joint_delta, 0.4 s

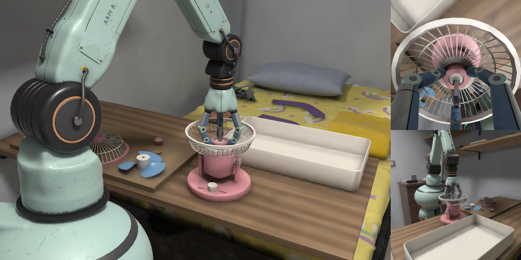R joints 38 26 113 7 36 134, 346 -283 148, 0 -1 -100, -100 -4 0, 45, tips 0 -30 146, 27 16 147, -27 15 146. Torso joints 291. Base. Camera -675 -297 628, 91 7 -41, 8 -100 0

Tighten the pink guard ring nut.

R500500500500499500514t500492500i506504500m494504500 B500500500
